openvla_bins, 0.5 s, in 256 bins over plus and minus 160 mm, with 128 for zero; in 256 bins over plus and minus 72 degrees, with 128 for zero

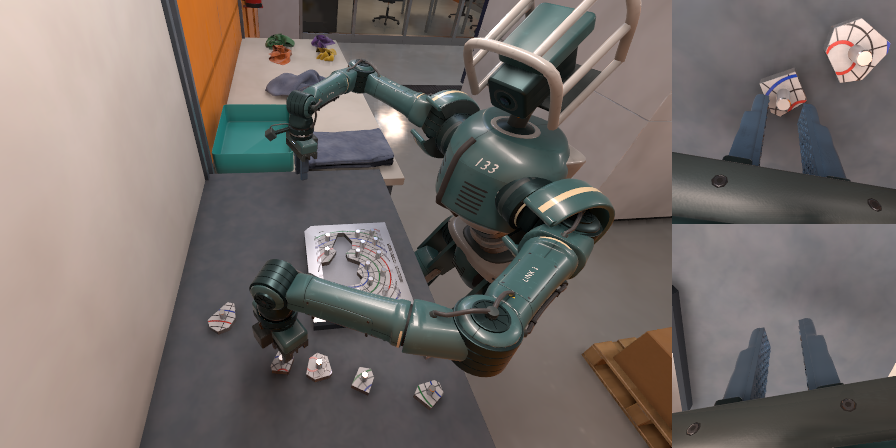R -104 -153 1000, -7 74 67, -49 -60 62, 26. L -105 245 654, -6 73 68, 63 55 -55, 26. Base. Camera 693, 6 -74 -68

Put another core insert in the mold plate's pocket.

128 128 128 128 128 128 60 127 133 132 128 128 128 60 128 128 128
